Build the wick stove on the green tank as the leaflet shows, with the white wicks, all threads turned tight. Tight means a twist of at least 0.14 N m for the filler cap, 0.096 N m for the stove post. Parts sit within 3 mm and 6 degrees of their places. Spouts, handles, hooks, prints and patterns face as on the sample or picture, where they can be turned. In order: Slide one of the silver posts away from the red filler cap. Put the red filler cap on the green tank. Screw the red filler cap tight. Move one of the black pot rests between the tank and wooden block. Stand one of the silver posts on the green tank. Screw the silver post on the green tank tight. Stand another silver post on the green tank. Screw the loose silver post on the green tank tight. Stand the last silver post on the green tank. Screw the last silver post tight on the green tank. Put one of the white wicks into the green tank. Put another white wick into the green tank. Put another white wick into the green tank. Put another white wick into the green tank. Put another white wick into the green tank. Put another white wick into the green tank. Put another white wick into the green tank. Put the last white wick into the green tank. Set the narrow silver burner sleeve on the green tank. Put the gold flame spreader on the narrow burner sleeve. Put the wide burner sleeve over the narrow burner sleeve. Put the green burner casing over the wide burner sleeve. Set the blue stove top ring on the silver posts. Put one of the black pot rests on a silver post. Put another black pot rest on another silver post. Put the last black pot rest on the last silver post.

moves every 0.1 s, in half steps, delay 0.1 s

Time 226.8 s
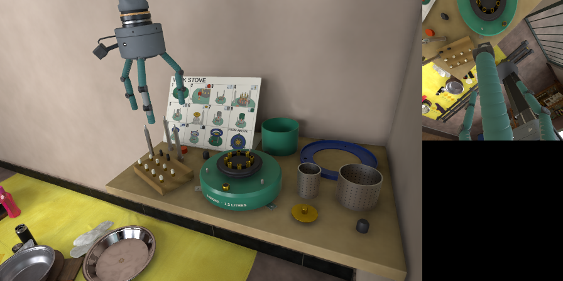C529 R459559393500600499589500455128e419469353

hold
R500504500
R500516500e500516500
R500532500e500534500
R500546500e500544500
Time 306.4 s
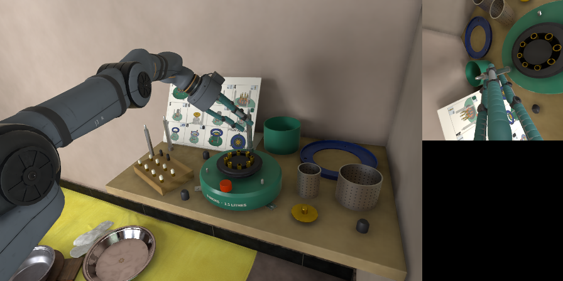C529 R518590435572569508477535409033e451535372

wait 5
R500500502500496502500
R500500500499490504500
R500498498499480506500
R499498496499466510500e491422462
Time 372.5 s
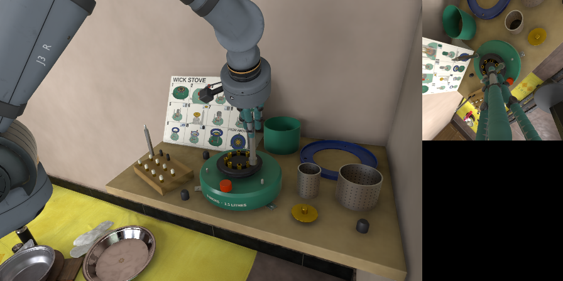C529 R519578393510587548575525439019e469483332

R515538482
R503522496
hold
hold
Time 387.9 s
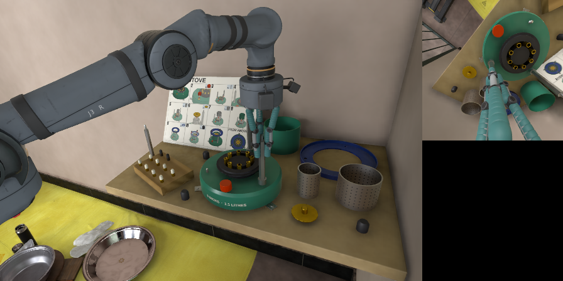C529 R524593391500600500425500566014e477523355

R500500500500598500500
R500500500500562500500
hold
hold
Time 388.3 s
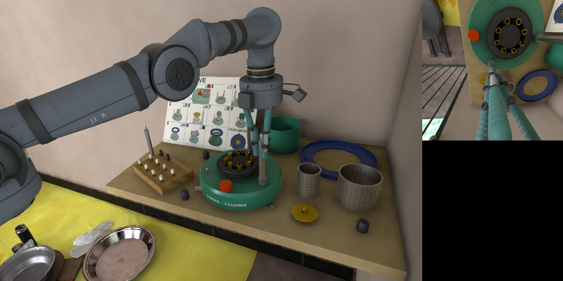C529 R524593391500600499472500596014e478527356

hold
R500500500500500500511
hold
hold
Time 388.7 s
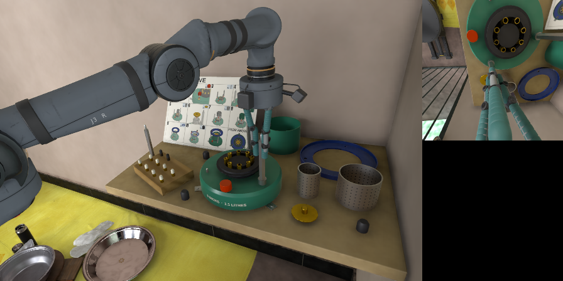C529 R524593391500600499472500596018e478527356

hold
hold
hold
R500500500500476500500
R500500500500432500500
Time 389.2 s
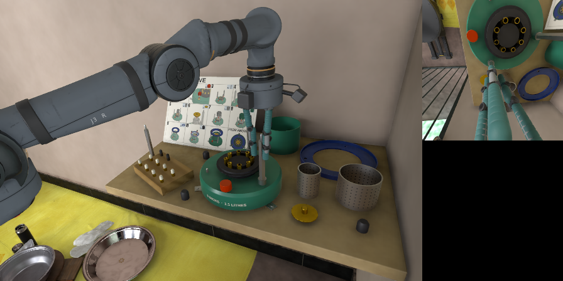C529 R524593391500600499472500596025e478527356

R500498500500402500500
R500498500500394500500
R502500500500392500500
R502500500500392500500
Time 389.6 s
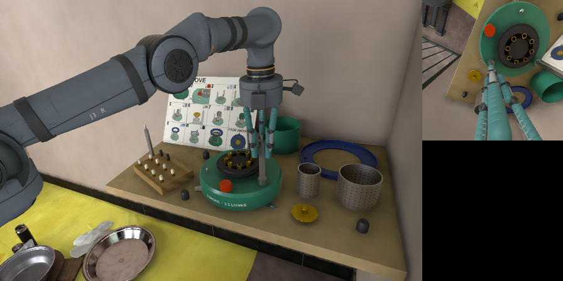C529 R524593391500600499416500554025e478522355

R500500500500392500500
R500500500502392500500
R500498502502392500500
R500498500500392500500
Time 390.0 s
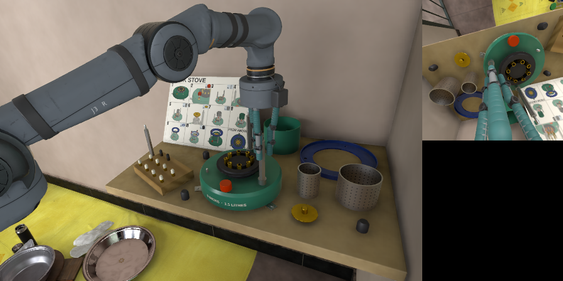C529 R524593391500600499401500486025e478518354

R502500500500392500500
R500500500500392502500
R500500500500392502500
R500500500502392500500
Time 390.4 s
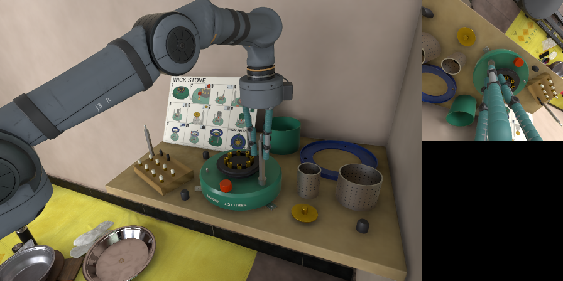C529 R524593391500600499442499419025e480516353

R500500500502392500500
R500498500500392500500
R500500500500392500500
R500502500500392500500
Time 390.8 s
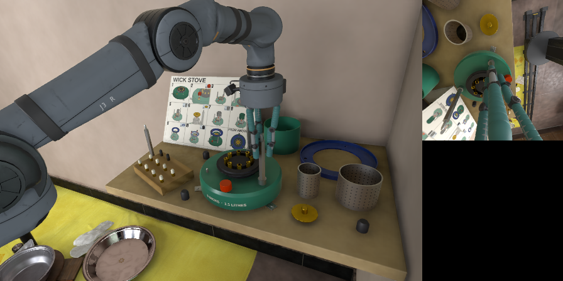C529 R524593391500600499528499404025e481514351

R500500498500392500500
R500500500500392502500
R500500500500392502500
R500502500500392500500
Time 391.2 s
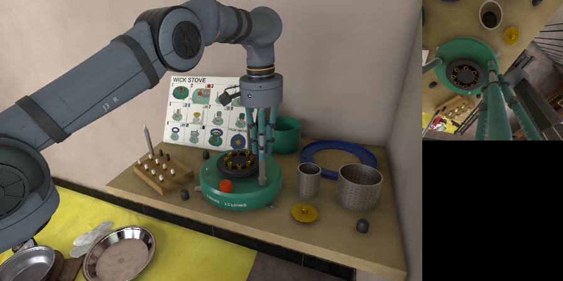C529 R524593391500600499583500445025e482515350

R500500500502392500500
R498498498500392500500
R500500500500392500500
R500500500500392500500
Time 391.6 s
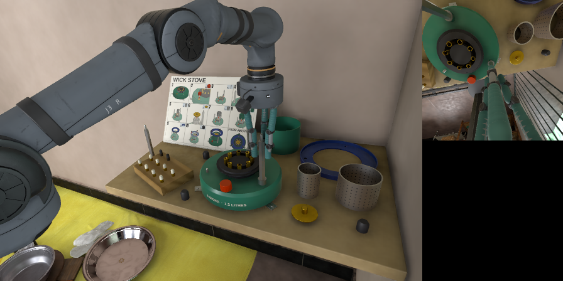C529 R524593391500600499595500532025e483515349

R500500500500416500483
R500500500500458500500
hold
R500500500
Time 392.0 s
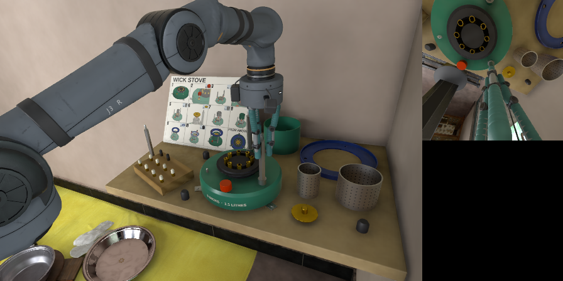C529 R524593391500600500569500572018e483515349

hold
hold
hold
hold
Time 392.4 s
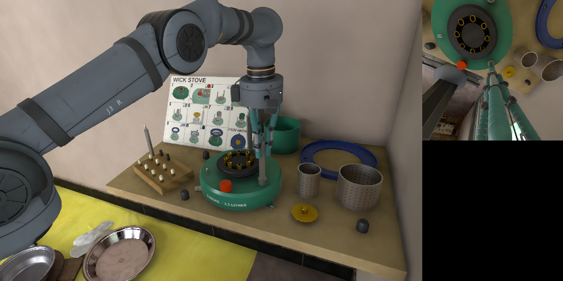C529 R524593391500600499569501572014e483515349

R500500500500524500500
R500500500500566500500
R500500500500598500500
R500500500500608500500
